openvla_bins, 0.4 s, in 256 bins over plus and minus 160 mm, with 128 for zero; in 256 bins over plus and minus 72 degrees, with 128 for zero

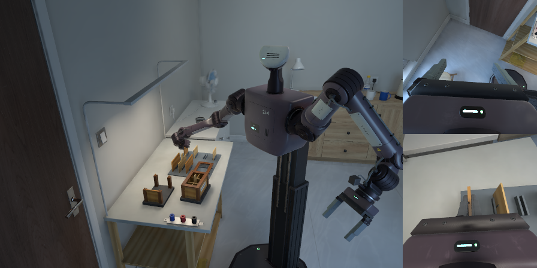R -114 95 2183, 25 31 92, 95 8 -29, 6. L 442 296 948, -63 77 15, -17 -32 93, 110. Base. Camera 1055, -4 -91 -41

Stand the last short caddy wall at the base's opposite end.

125 76 104 128 128 128 1 128 128 128 128 128 128 255 128 128 128
